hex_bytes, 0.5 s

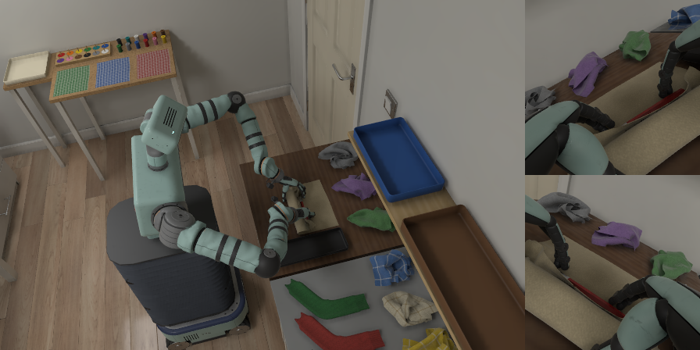R 22 1485 1010, -8 94 33, 97 1 23, 63, tips 12 5 106, 18 78 107, 3 81 105. L 1 1485 1110, 8 94 -34, -98 1 -22, 72, tips 12 3 105, 18 -82 105, 3 -82 105. Base. Camera 2262, -7 76 64, 100 9 0

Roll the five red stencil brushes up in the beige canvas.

80080080080080080027C80582E8048007D37FE8037EC7FF7FF8018098008008003168007A680C80084C80080082B800800800800
